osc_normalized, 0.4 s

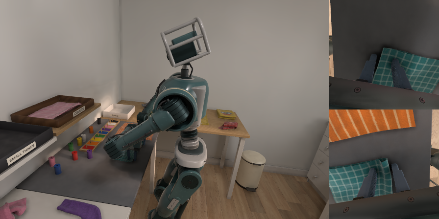R 294 -236 13, 2 1 -100, -100 0 -2, 32. L 306 -42 14, 0 0 -100, 100 0 0, 32. Base. Camera 19 927 732, 10 -93 -35, -99 -13 6

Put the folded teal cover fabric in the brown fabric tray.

[0.024, -0.003, 0.000, 0.006, 0.001, 0.000, 0.56, 0.032, -0.001, 0.000, -0.008, 0.002, -0.001, 0.56, 0.000, 0.000, 0.000]
